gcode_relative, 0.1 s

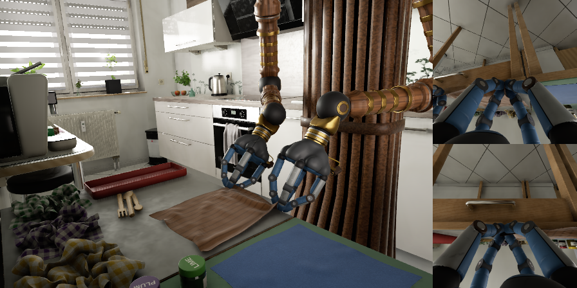R 455 -58 769, 70 -1 -71, 51 70 50, 4, tips 0 -12 177, 10 -1 176, -2 11 176, -13 2 177. L 456 152 772, 50 -17 -85, -35 86 -38, 3, tips 0 11 177, 11 -2 177, -1 -11 178, -11 3 178. Base. Camera 1007 630 1100, -58 -79 -22, -80 60 -5

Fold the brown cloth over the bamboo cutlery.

T1 G91 G1 X0.0 Y0.0 Z0.0 A0.0 B0.0 C0.0 S0.0
T1 M100 (thumb) 0.0 -6.0 3.0
T1 M100 (index) 9.0 0.0 5.0
T1 M100 (middle) 0.0 9.0 5.0
T1 M100 (ring) -8.0 0.0 5.0
T2 G91 G1 X-0.1 Y0.0 Z-2.0 A0.0 B0.0 C0.0 S0.0
T2 M100 (thumb) 0.0 6.0 3.0
T2 M100 (index) 8.0 0.0 5.0
T2 M100 (middle) 0.0 -9.0 5.0
T2 M100 (ring) -8.0 0.0 5.0
